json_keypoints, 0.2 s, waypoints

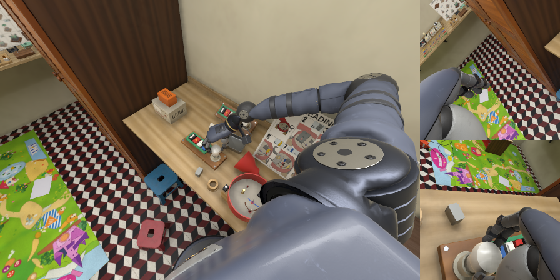R 416 -300 90, -1 0 -100, 52 85 0, 38, tips 15 21 124, 24 74 125, 6 74 125, -10 43 56, -22 42 51. L 473 186 514, 0 0 -100, -100 0 0, 96, tips 15 12 123, 21 -106 124, 4 -106 125, -13 -107 122, -28 -104 102. Base. Head -36 54. Camera 110 -44 697, 48 -35 -81, -59 -81 0
{"right": {"points": [417.0, -300.5, 209.9, 400.4, -324.7, 90.0, 430.8, -275.3, 89.8], "thumb": [14.9, 20.6, 124.1], "index": [23.8, 73.6, 125.1], "middle": [6.0, 73.5, 124.8], "ring": [-9.9, 43.4, 55.7], "little": [-21.8, 41.6, 51.1]}, "left": {"points": [472.7, 185.6, 634.2, 414.6, 185.5, 514.3, 530.6, 185.6, 514.1], "thumb": [15.1, 12.0, 123.1], "index": [21.1, -105.7, 124.2], "middle": [4.0, -106.2, 125.3], "ring": [-12.5, -106.9, 121.5], "little": [-28.1, -104.4, 102.2]}, "base": [0.0, 0.0, 0.000], "head": [-0.633, 0.936]}

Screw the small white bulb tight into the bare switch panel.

{"right": {"points": [416.2, -300.3, 209.8, 403.8, -318.3, 89.8, 426.3, -281.3, 89.8], "thumb": [15.9, 28.5, 123.1], "index": [22.8, 69.5, 124.1], "middle": [6.0, 69.5, 123.8], "ring": [-10.0, 42.9, 55.8], "little": [-21.2, 41.2, 51.5]}, "left": {"points": [472.6, 185.6, 634.2, 414.5, 185.6, 514.3, 530.5, 185.7, 514.1]}}
